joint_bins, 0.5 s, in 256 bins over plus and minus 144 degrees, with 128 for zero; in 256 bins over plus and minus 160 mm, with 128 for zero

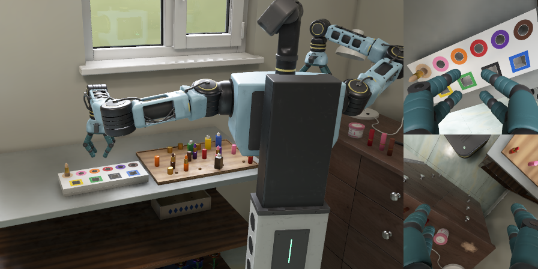R joints 120 57 -95 107 112 -105 -3, 422 -239 1121, 0 0 -100, 57 82 0, 112, tips 19 -66 131, 19 66 131, -19 66 131, -19 -66 131. L joints 109 113 -110 100 82 -88 73, 287 593 903, 0 1 -100, -8 -100 -1, 28, tips 19 22 131, 19 -22 131, -19 -21 131, -19 22 131. Torso joints 683. Base. Camera -1201 407 1552, 92 -12 -36, -11 -99 3

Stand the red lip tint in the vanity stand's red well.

128 128 128 128 128 128 128 255 128 128 128 128 128 128 128 128 128 128 128 128 128 125 125 144 127 129 144 62 128 128 128 128 128 128 128 128 128 128 128 128 128 128 128 128
